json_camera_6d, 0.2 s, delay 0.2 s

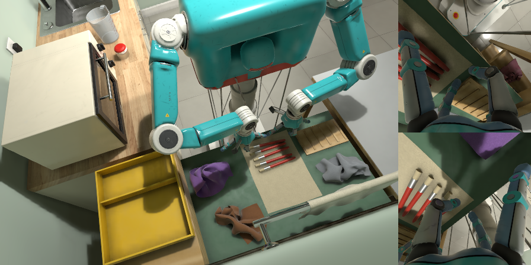R 191 49 1024, 14 46 88, -27 -83 48, 25, tips 0 -19 123, 95 0 110, 0 19 123, -95 0 110. L 397 -15 1062, 15 46 88, -27 -83 48, 25, tips 0 19 123, 96 0 109, 0 -19 123, -93 0 112. Base. Camera 1773, -14 -46 -88
{"right": {"position": [0.191, 0.049, 1.024], "rotation": [-0.951, 0.308, -0.010, -0.275, -0.834, 0.479], "gripper": 0.025, "thumb": [0.000, -0.019, 0.123], "index": [0.095, 0.000, 0.110], "middle": [0.000, 0.019, 0.123], "ring": [-0.095, 0.000, 0.110]}, "left": {"position": [0.397, -0.015, 1.062], "rotation": [-0.950, 0.311, 0.000, -0.272, -0.832, 0.484], "gripper": 0.025, "thumb": [0.000, 0.019, 0.123], "index": [0.096, 0.000, 0.109], "middle": [0.000, -0.019, 0.123], "ring": [-0.093, 0.000, 0.112]}, "base": [0.000, 0.000, 0.000]}

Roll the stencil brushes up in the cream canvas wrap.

{"right": {"position": [0.195, 0.048, 1.055], "rotation": [-0.903, 0.423, -0.077, -0.407, -0.782, 0.472], "gripper": 0.025, "thumb": [0.000, -0.019, 0.123], "index": [0.096, 0.000, 0.109], "middle": [0.000, 0.019, 0.123], "ring": [-0.096, 0.000, 0.109]}, "left": {"position": [0.398, -0.014, 1.066], "rotation": [-0.950, 0.311, 0.000, -0.272, -0.832, 0.483], "gripper": 0.025, "thumb": [0.000, 0.020, 0.123], "index": [0.097, 0.000, 0.108], "middle": [0.000, -0.019, 0.123], "ring": [-0.096, 0.000, 0.108]}, "base": [0.000, 0.000, 0.000]}
